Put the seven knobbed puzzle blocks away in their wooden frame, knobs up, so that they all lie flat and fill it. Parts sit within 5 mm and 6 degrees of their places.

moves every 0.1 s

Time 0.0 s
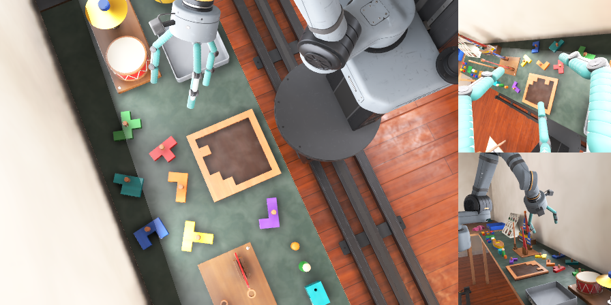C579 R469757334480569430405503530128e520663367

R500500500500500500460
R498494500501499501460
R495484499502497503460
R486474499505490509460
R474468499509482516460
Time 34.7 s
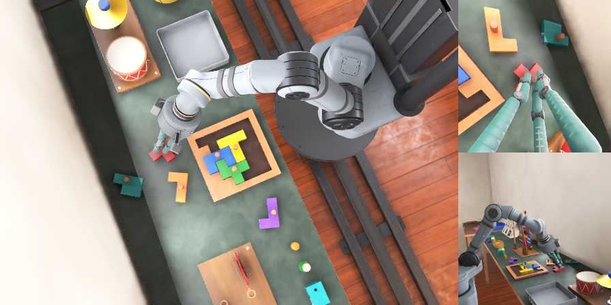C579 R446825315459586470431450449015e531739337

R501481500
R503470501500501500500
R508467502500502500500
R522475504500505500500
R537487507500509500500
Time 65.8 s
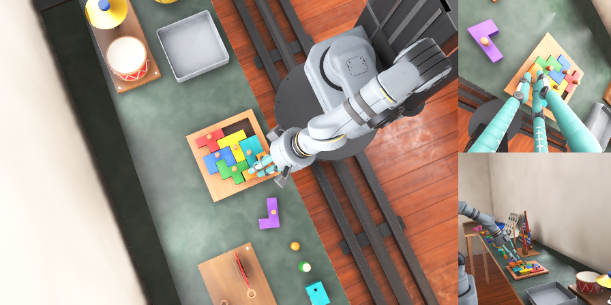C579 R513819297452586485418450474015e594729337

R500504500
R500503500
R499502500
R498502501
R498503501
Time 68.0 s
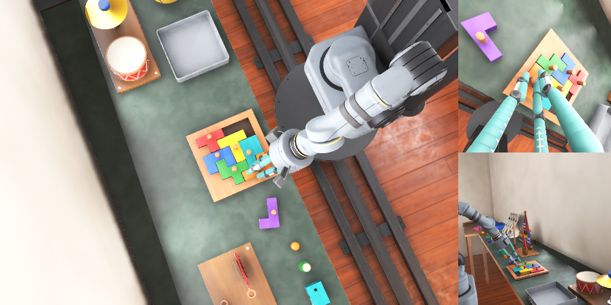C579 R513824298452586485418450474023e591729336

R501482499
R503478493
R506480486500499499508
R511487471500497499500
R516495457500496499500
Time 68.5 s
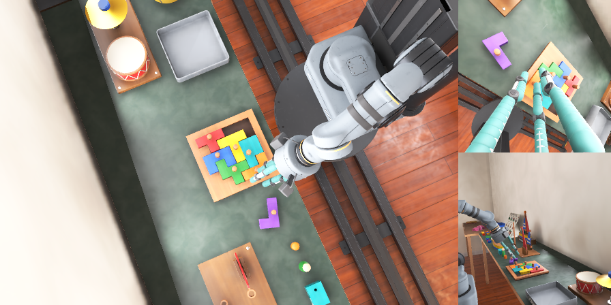C579 R516814289453587484418450472031e594729337

R519500449500496499500
R519501450500496499500
R515504462500496499500
R509506476
R504507488
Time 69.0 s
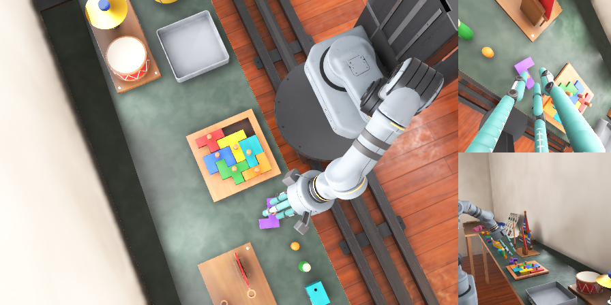C579 R524816269455588483419452467031e589730328

R501506496499499500500
R500504500
hold
hold
hold
hold
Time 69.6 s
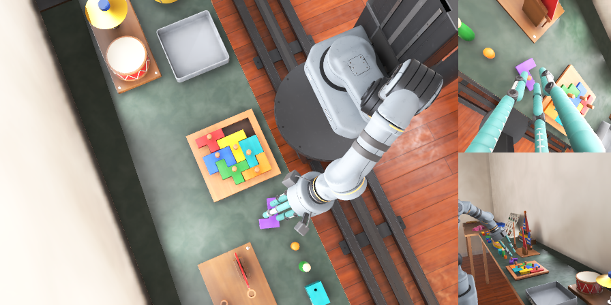C579 R524818269455587482419452467031e589730327

R500505500
R500511499
R500515499
R500516500
R500512500
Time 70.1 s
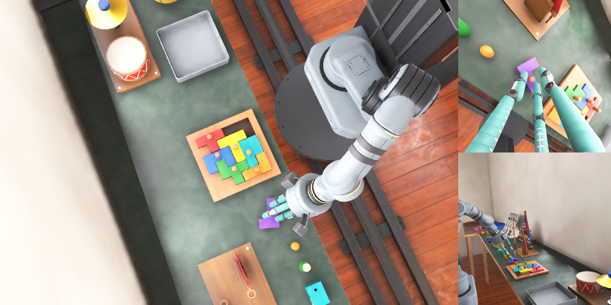C579 R524824268455588482419452467031e588731325

R500507500500500500468
R500503500
R500502500
hold
R500501500
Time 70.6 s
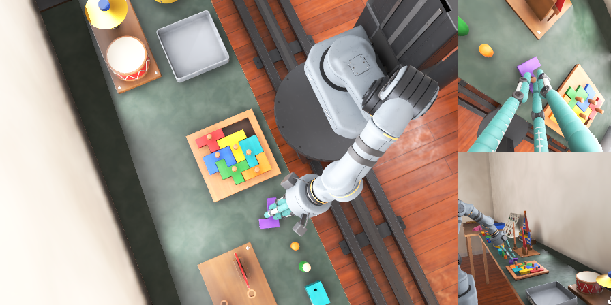C579 R524825268455587482419452467017e587732324

hold
hold
hold
hold
R500491500
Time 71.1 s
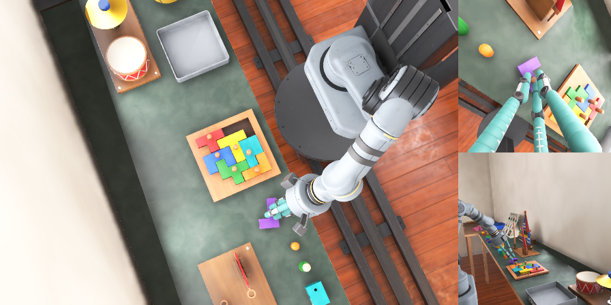C579 R524825268455588482419452467016e587732324

R500480501
R499470503500497500500
R497468508500493500500
R494477517500486499500
R491490525500479499500
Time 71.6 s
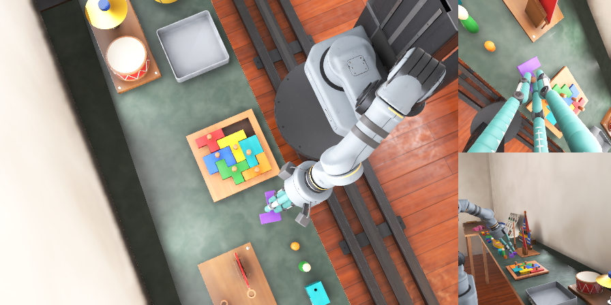C579 R522812273459588475425452455016e590729332

R488497529500476500500
R488499528501476501500
R489500528501475501500
R489501528501475500500e491503502
R488501529501474500500e485501493
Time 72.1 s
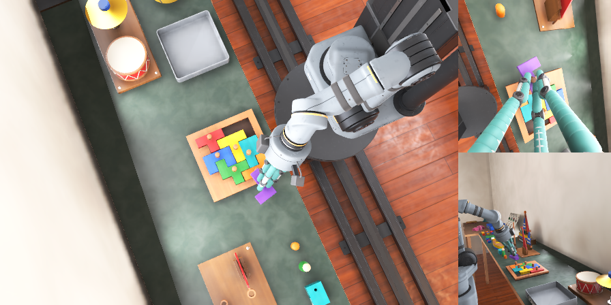C579 R516811289473587459452451427016e590730341

R488501530501473500500e475500491
R488501531501472500500e466499495
R486500535501469500500
R483501543501462500500e437495505
R481501549501457500500e424496511
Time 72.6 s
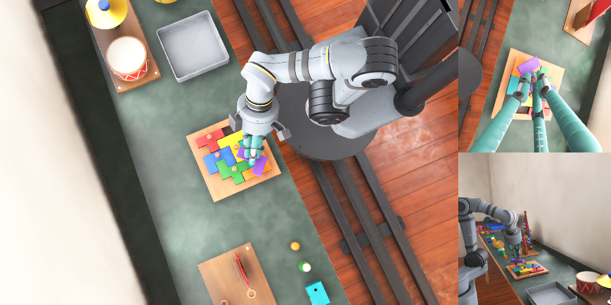C579 R509811308500587451501451413016e569729340

R480502551501455499500e421499519
R482502548501457499500
R484503542501463500500
R488507532501471500500
R494513518501484500500
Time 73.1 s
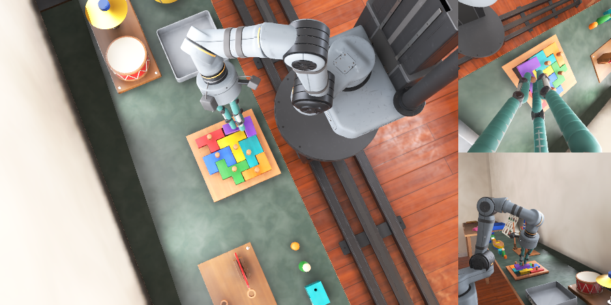C579 R500813329531587461554451431016e535730350

R498516507501493500500
R500514502
R500509501
R500504501
R500501500500500501500
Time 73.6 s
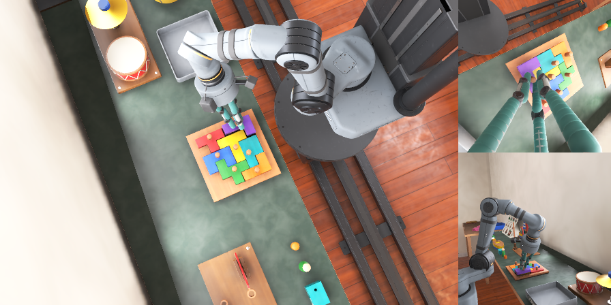C579 R500818331532587463556451433016e531731350

hold
hold
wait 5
R501501499
R501503499
R501505499
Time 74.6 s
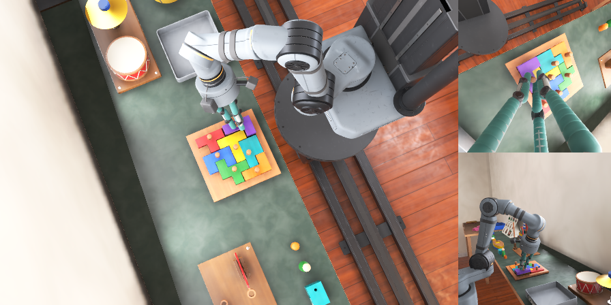C579 R500819330531587463556452433016e532731350

R499504499
R499502498
R499502499
R500504499
R500506500
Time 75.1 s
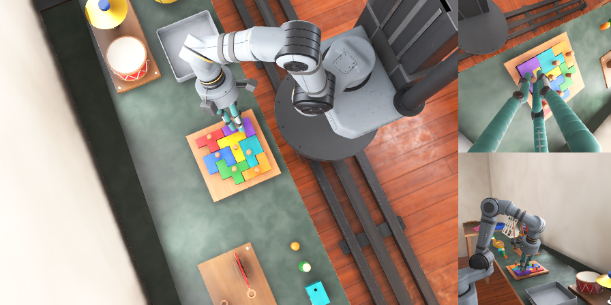C579 R500821329531587463556452433016e531732350

R500506501
R500504501
R500503501
R500503500
hold
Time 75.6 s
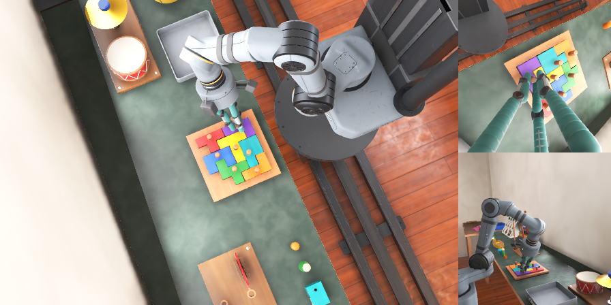C579 R500823330531587463556451433016e530732350

R500500500
hold
hold
hold
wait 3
R500500500500500500510
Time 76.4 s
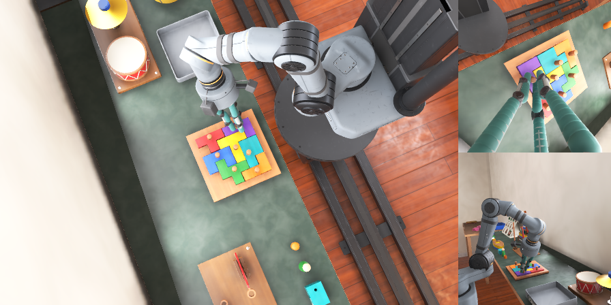C579 R500823330531587463556452433016e530732350

R500500500500500500508
hold
hold
hold
R501493500
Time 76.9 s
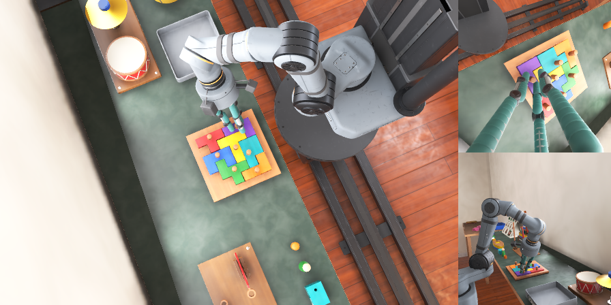C579 R500823330531587463556451433024e530732350

R501484500
R503471502
R507460504500499500524
R513454507
R517454509
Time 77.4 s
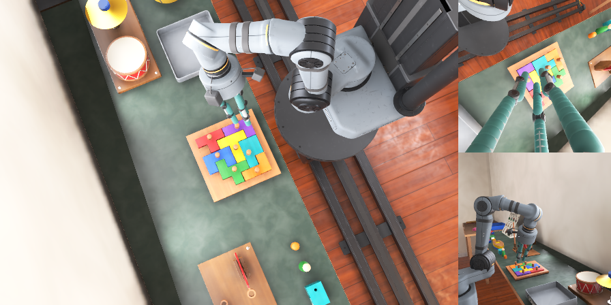C579 R503806331530588463557452433028e538730351

R515465508
R510479505
R505491503499500498500
R502497501
hold
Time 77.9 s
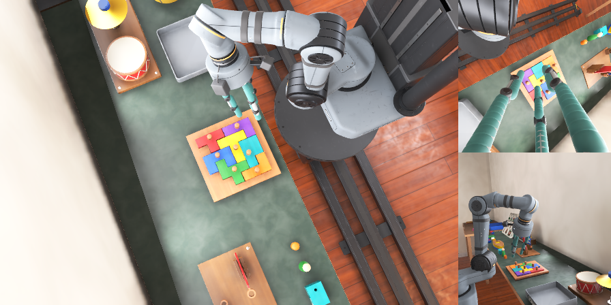C579 R508795334531587462556451433048e544729353

hold
hold
hold
hold
hold
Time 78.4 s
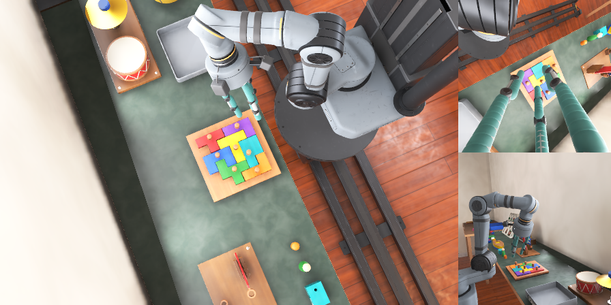C579 R508795334531587462556451433048e543729353

hold
hold
hold
hold
hold
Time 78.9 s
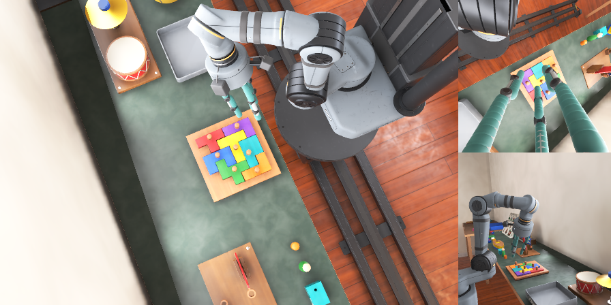C579 R508796334531587462556451433048e543729353

done
